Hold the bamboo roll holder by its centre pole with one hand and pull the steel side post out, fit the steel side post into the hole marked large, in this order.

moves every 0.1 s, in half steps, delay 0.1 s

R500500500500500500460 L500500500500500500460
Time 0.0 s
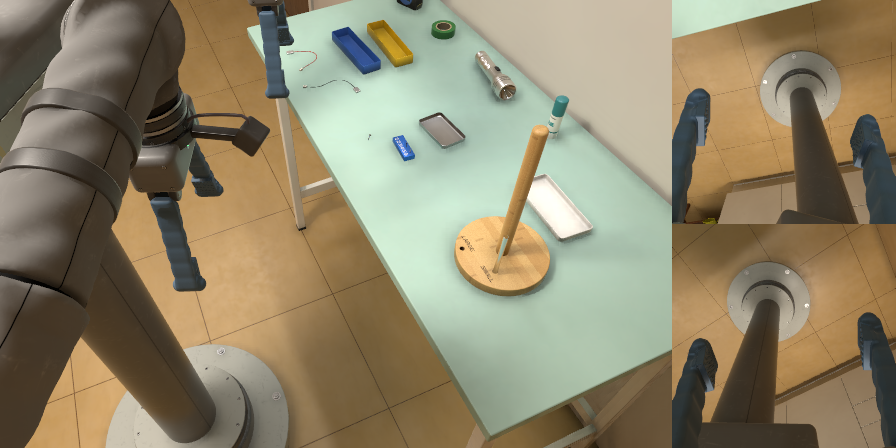C550 R454618349500600500500500400124e441569268 L472618432500600500500500400124e450563512

R514508502500498497460 L512502496498502497460
R535520506503494490460 L531504491496508491460
R563536513505490484500 L558508483492514483500
R589552518507484477460 L582512475490522477500
R609562520509482473460 L597514469488526471460
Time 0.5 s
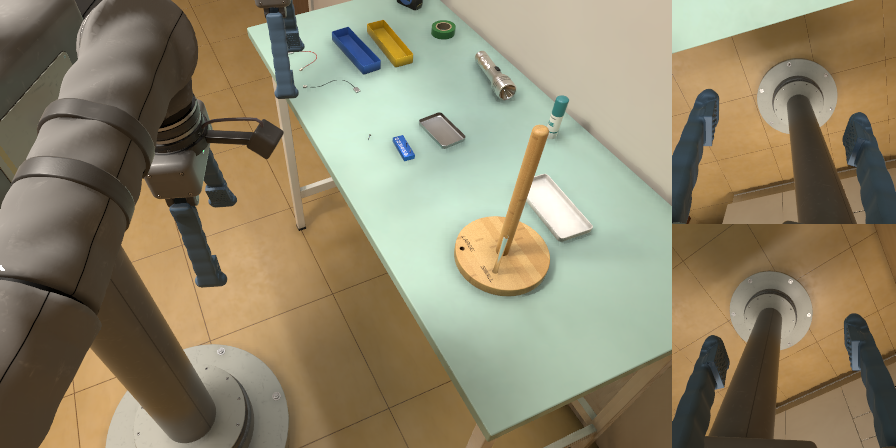C550 R460622350505600502503502400089e441570268 L477619430505600497496497400098e451564512

R618568523510480470460 L607516466487528467479
R622570525510478467460 L609516465486528465500
R622570525509478466460 L610518463486528465500
R622570525509478466462 L610520463486528465500
R623570526512478466500e514574499 L609520462486530465500e514528502
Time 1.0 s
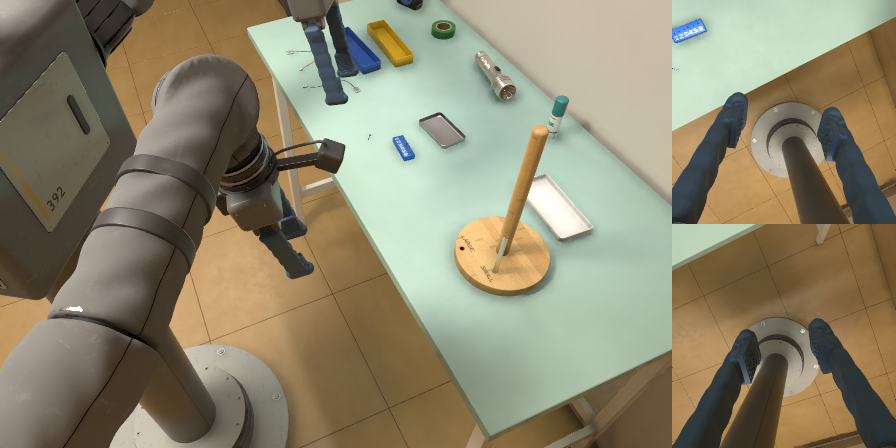C550 R483635355524597510518505402044e445579268 L498622423524596486476492403064e454568511

R623572526512478466500e514580499 L609520462484530467500e512530503
R622572528512478466500e513582500 L608522460483528465500
R622572528510478464500e511582504 L607522459483528465500
R620572529510480464500 L607524459485528464500
R620572529510480464500 L606524457486530465500
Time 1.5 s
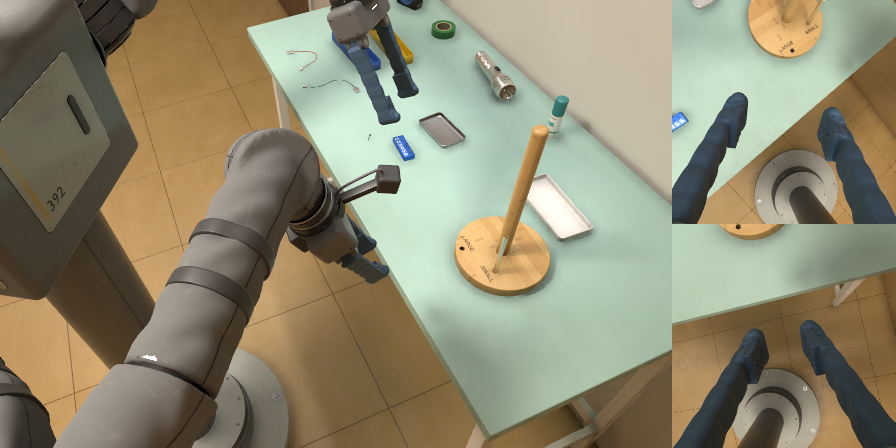C550 R507649360541588521534506406030e448593269 L520626415540587471455491411064e458574510

R619574530510478467500 L604526458486530465500
R617574531510478467500e510574520 L603528457484530467500
R617574531510478467500e511568524 L602528455483528465500
R610570532510480467500e511554527 L596528457484526467500
R599564527510482470500e512544529 L585526460487524470500
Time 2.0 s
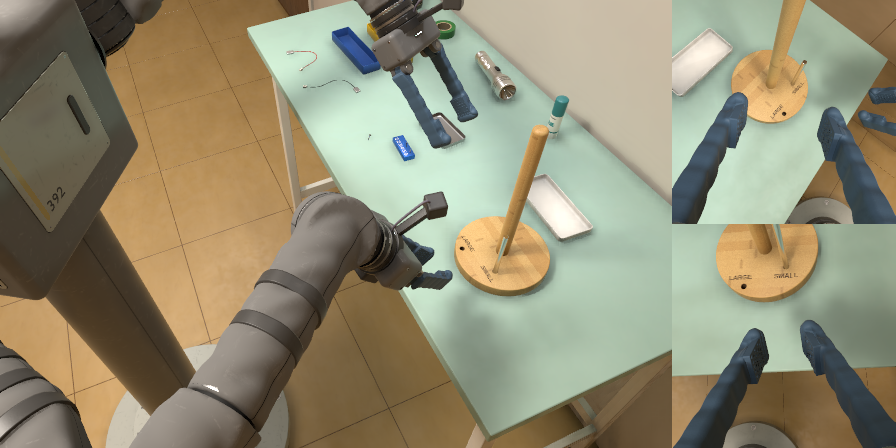C550 R530664367555576534548504413030e451608273 L540632407550573454437495423064e463582508

R581552524508486474500e511538527 L569522468488520474500
R561538517507490480500 L552518476490516480500
R540526512505492486500 L533512484
hold
L509502496499502496500
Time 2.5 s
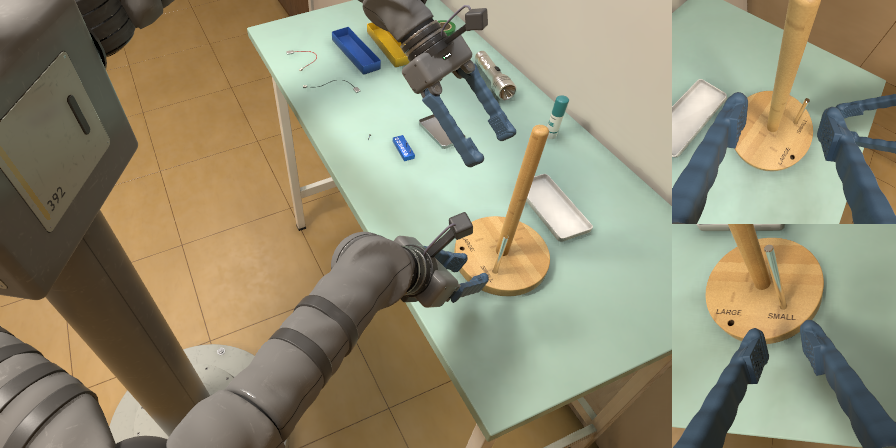C550 R544673371562567542556500417030e453615278 L552636401554563443428499431064e467589505

hold
hold
L500500500
hold
R513504510e511492514 L510504490
R534510524e525484539 L527510472
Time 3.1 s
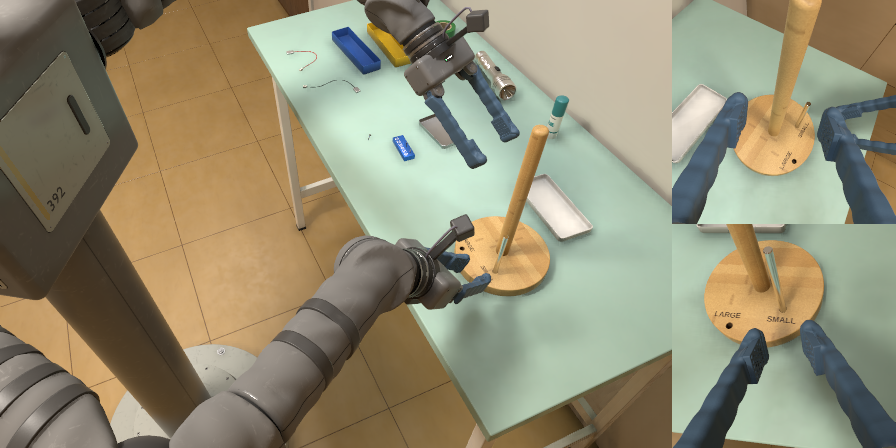C550 R545673371562566543557500418030e453616278 L552636401554562443427500431064e467589505

R553514540e536486560 L542518456
R564516544 L550520447
R559514541 L545516450
R546510530e524496555 L537514459
R530508520e518490539 L525510473
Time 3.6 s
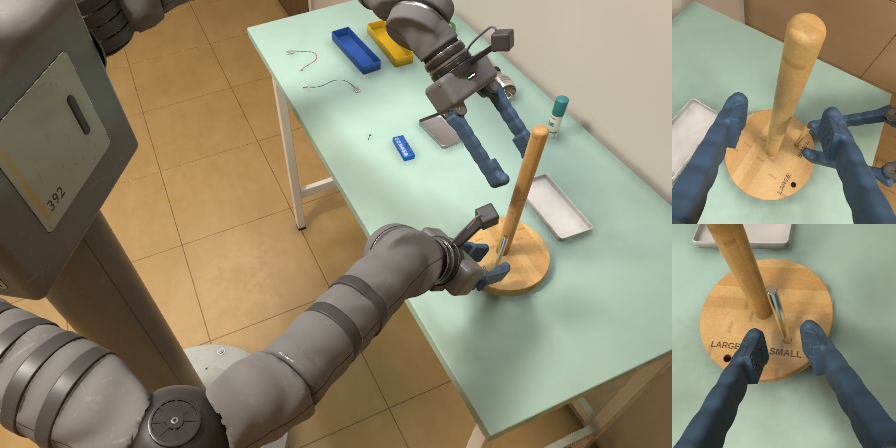C550 R555676378562566543557500418030e459614289 L560639392554562443427500431064e474590497

R519502511e513484523
R508502507e508488514 L507500492
L503500498
R501500502
R500500500500500500470 L500500500500500500460
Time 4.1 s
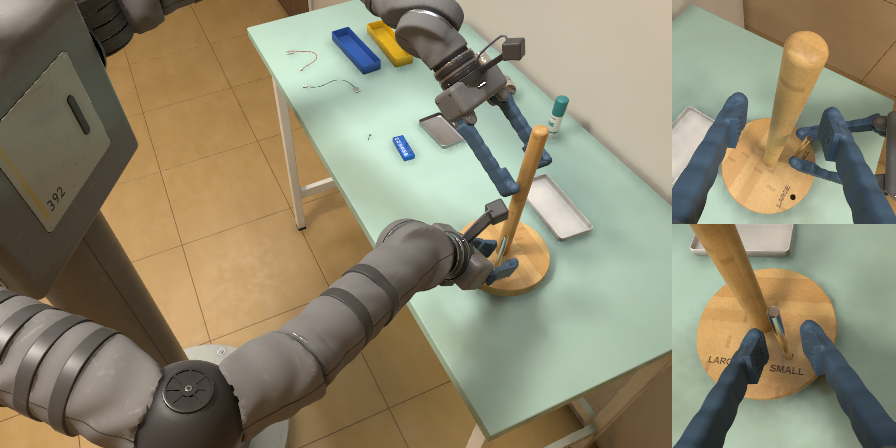C550 R558677380562566543557500418030e461612294 L563640390554562443427500431064e477591493

L500500500500500500460
R500500500 L500500500500500500460
hold
L500500500500500500460
L500500500500500500473
hold
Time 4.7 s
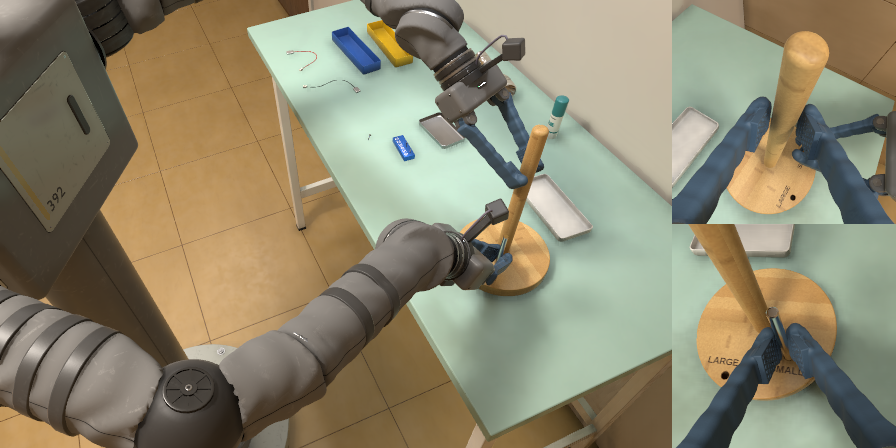C550 R558677380562566543557500418006e461612294 L563640390554562443427500431024e477591493

hold
hold
L500506500
L498518501
L498522501
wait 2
